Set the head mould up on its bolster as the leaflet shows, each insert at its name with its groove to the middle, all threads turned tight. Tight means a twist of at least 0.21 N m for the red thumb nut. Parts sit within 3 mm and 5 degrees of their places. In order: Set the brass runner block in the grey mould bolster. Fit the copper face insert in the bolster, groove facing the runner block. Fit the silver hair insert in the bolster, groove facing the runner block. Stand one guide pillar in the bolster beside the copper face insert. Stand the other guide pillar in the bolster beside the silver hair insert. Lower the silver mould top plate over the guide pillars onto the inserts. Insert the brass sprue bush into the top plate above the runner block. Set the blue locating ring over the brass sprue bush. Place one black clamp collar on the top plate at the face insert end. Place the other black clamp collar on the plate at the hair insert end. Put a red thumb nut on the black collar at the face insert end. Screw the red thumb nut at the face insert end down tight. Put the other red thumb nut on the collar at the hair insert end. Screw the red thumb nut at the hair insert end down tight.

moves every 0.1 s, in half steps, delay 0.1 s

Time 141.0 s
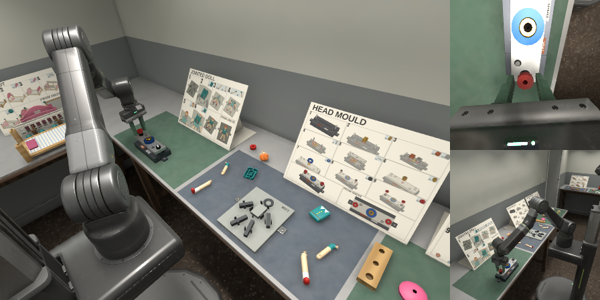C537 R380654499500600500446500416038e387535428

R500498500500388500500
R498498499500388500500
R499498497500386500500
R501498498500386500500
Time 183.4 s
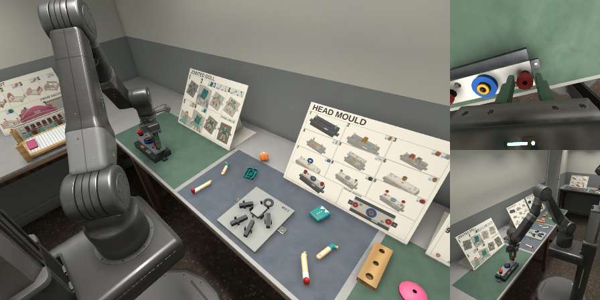C537 R409654468500600500563500423038e402519417

R499498497500386500500
R501500498500386500500
R501500498500386500500
R501498498500388500500
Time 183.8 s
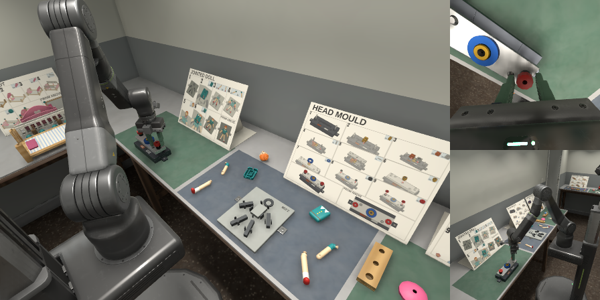C537 R409654468500600500600500499038e402519416

R501498498500388500500
R501498498500386500500
R501498498500386500500
R499498497500388500500
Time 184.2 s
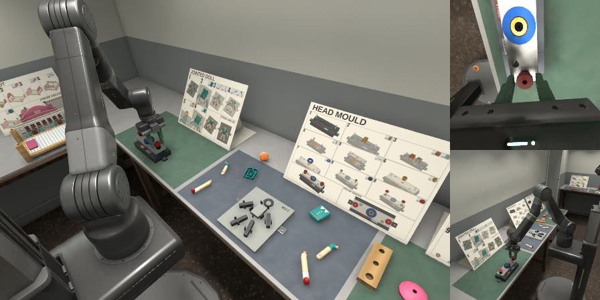C537 R409654468500600500566500576038e402519416

R499500497500388500500
R501500498500386500500
R501498498500386500500
R501498498500388500500
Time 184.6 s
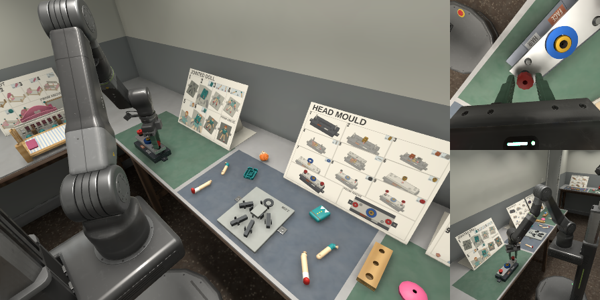C537 R409654468500600500485500599038e402519417

R501498498502388501500
R501500498502386501500
R501498498500386500500
R499498497500394500462
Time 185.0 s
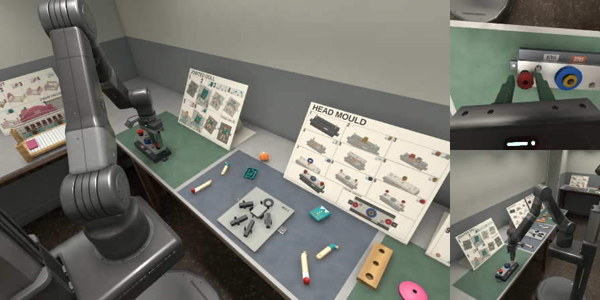C537 R409654468500600500415500552038e402519416

R499498497500436500500
R501500498500478500500
hold
R501498498
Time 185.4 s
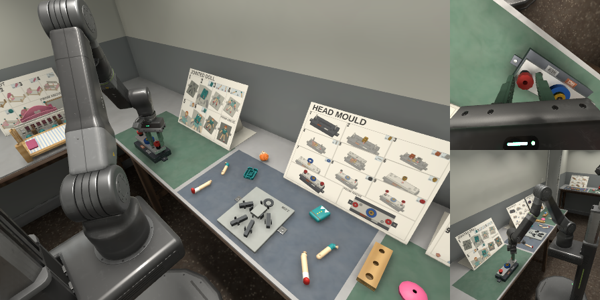C537 R409654468500600500401500514029e402519416

hold
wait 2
R502498496500548500500
R502498496500598500500
R502498496500612500500
